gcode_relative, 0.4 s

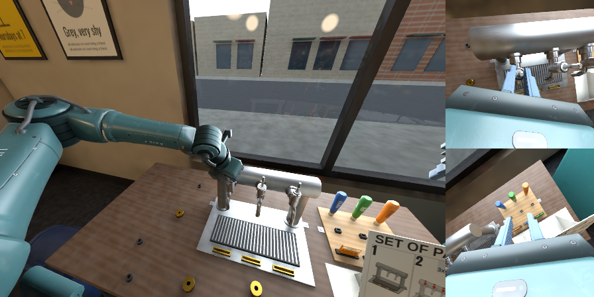R 498 -404 380, 49 -18 -85, -34 -94 1, 31. L 495 99 270, 48 -17 -86, -35 -94 -1, 17. Base. Head 15 30. Camera 116 24 606, 83 23 -51, 26 -96 0

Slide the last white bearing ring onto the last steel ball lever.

T2 G91 G1 X0.0 Y0.0 Z0.0 A0.0 B0.0 C0.0 S31.1
